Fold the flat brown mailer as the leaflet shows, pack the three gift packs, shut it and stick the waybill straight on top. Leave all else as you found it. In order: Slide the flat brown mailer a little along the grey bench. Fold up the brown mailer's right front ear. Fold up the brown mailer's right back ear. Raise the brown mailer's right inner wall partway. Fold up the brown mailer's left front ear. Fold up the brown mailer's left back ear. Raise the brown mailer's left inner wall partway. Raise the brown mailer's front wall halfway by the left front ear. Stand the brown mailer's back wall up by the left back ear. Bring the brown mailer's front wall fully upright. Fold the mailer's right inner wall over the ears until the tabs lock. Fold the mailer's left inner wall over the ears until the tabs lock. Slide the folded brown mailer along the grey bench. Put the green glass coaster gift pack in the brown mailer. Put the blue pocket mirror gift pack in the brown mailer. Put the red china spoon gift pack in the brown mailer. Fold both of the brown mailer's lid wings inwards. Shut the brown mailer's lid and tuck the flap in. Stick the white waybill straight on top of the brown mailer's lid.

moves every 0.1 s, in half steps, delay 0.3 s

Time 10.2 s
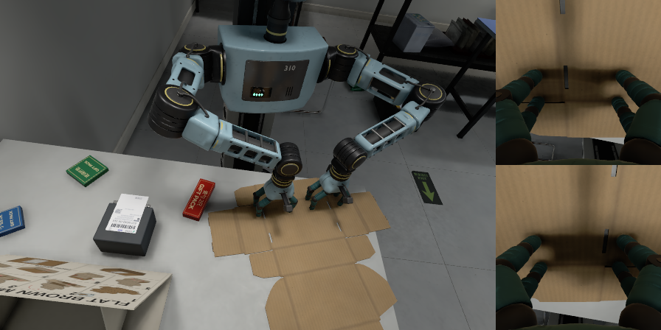C549 R540688373501600500402500478085t519450631i519551631m481551630r481451631e469604376 L583687383500600499403499478076t519547632i519454631m481452631r481549632e643615428

Ri500495501 L501510503t500504500i500493501m500497501r500502500
Rm500495501 Lt500507500i500490501m500494501r500505500
R503506504t500506499i500491500m500491500r500504499 L501508503t500508499i500488500m500492500r500508500
R503490504t500512490i500487490m500487489r500512489 L504496502i500488500m500491500r500509500
R497472505t500514487i500487489m500487489 L502484501t500505500i500485500m500487500r500513500
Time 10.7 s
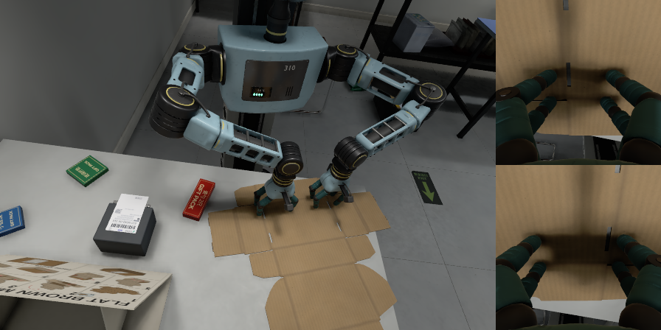C549 R540688374500600500403500478085t519450631i519551631m481551631r481450631e469604376 L583687383500600500402500478058t519541632i519467631m481464631r481536631e643615428

R478458506502500492500t500516483i500482483m500482483r500519483 L493476492t500504500i500486499m500486499r500515499
R465460510503500490500t500512487i500486486m500486486r500514486 L485474485i500492499m500492499r500509499e489484483
R467474510t500510491i500489489m500489489r500512489 Li500497500m500497500r500503500
Rt500509495i500491493m500491493r500509493 Lt500501500i500501500
Rt500505498i500492496m500492496r500508496
